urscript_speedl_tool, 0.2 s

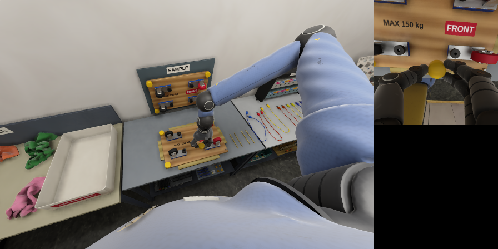R 92 724 387, 1 100 2, 96 -1 27, 30, tips 0 -27 176, 15 26 178, -15 26 178. Camera 853, 0 79 61, 100 0 0

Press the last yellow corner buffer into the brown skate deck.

speedl(in_tool([-0.068, 0.236, 0.022, 0.00, 0.00, 0.00]), a=5)
rq_move(229)
set_thumb([0.000, 0.000, 0.000])
set_index([0.000, 0.000, 0.000])
set_middle([0.000, 0.000, 0.000])
